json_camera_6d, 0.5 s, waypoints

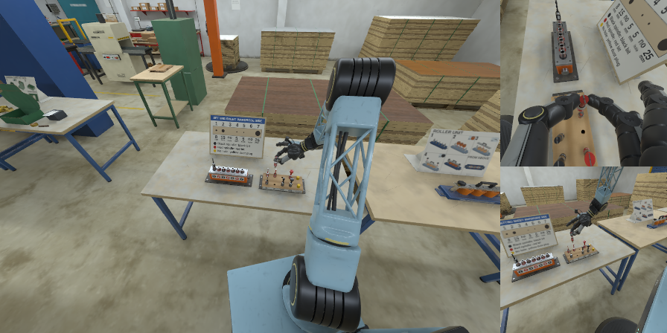R 169 -54 1030, -66 29 69, 34 -70 62, 8, tips 0 -17 175, 30 98 175, 0 14 177, -30 94 176. Camera 907, 0 -71 -71
{"arm": {"position": [0.169, -0.054, 1.030], "rotation": [-0.668, -0.649, -0.364, 0.344, -0.703, 0.622], "gripper": 0.008, "thumb": [0.000, -0.017, 0.175], "index": [0.030, 0.098, 0.175], "middle": [0.000, 0.014, 0.177], "ring": [-0.030, 0.094, 0.176]}}

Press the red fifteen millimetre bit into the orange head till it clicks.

{"arm": {"position": [-0.027, -0.066, 1.034], "rotation": [-0.655, -0.673, -0.343, 0.384, -0.688, 0.616], "gripper": 0.000, "thumb": [0.000, 0.005, 0.164], "index": [0.030, 0.098, 0.175], "middle": [0.000, -0.021, 0.158], "ring": [-0.030, 0.094, 0.176]}}
